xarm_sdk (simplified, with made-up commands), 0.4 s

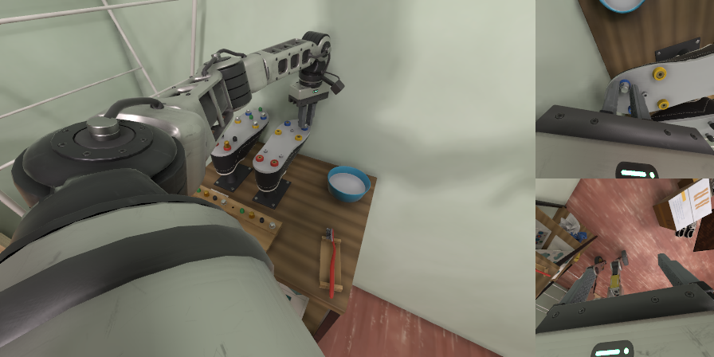R 379 -270 263, 0 0 -100, 0 -100 0, 110. L 513 530 178, 0 0 -100, -100 0 0, 20. Base. Head 58 44. Camera 84 70 530, 38 61 -70, 85 -53 0
right.set_servo_cartesian([379.0, -270.2, 262.6, -180.0, 0.0, 0.0])
right.set_gripper_position(850)
left.set_servo_cartesian([512.6, 529.7, 177.8, -179.9, -0.2, -90.0])
left.set_gripper_position(154)
base.move(0.0, 0.0, 0.0)
head.move(57.8, 44.0)

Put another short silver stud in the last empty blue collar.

left.set_servo_cartesian([511.8, 530.1, 192.3, -179.9, -0.2, -91.0])
base.move(-0.2, 0.1, 0.0)
